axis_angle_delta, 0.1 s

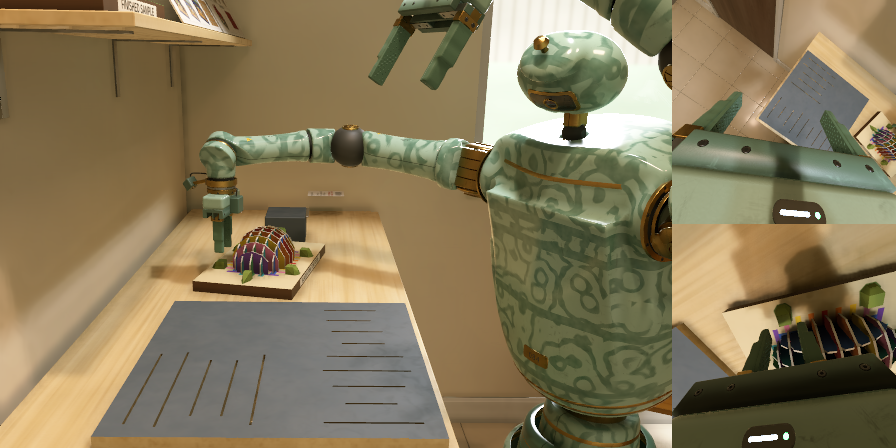R 566 -571 79, 0 1 -100, -59 -81 -1, 37. L 522 107 473, 53 0 -85, 0 -100 0, 110. Base. Camera 916 751 490, -42 -87 -26, -90 43 2

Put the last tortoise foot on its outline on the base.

right position: -1.9 1.4 4.4; rotation: 0.08 0.98 0.15 0.2
left position: 0.0 0.0 0.0
base: 0.0 0.0 0.0
